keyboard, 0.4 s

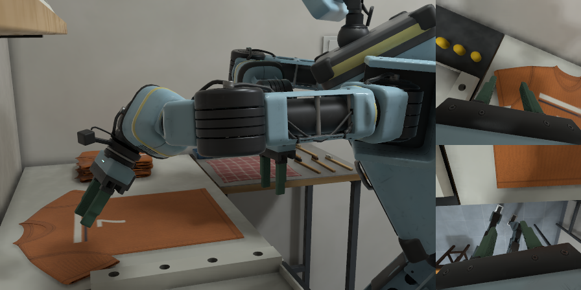R 122 342 1036, 1 100 0, -44 1 90, 50. L -258 335 850, -52 82 -25, -44 0 90, 50. Base. Camera 1251, 0 23 97, 100 1 0

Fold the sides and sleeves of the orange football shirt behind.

B 16 10 -1.7
